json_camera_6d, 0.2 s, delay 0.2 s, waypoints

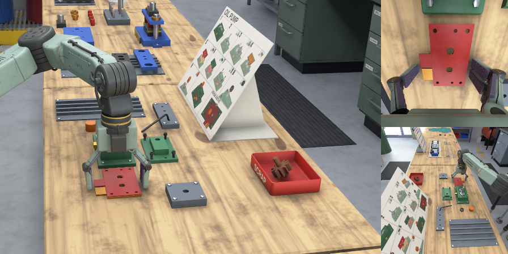R -163 126 1336, -4 91 40, 97 -6 22, 108. Base. Camera 668, 4 -92 -40
{"arm": {"position": [-0.163, 0.126, 1.336], "rotation": [-0.223, -0.403, 0.888, 0.974, -0.055, 0.219], "gripper": 0.108}, "base": [0.000, 0.000, 0.000]}

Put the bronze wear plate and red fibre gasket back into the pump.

{"arm": {"position": [-0.164, 0.125, 1.336], "rotation": [-0.227, -0.399, 0.888, 0.973, -0.059, 0.222], "gripper": 0.068}, "base": [0.000, 0.000, 0.000]}
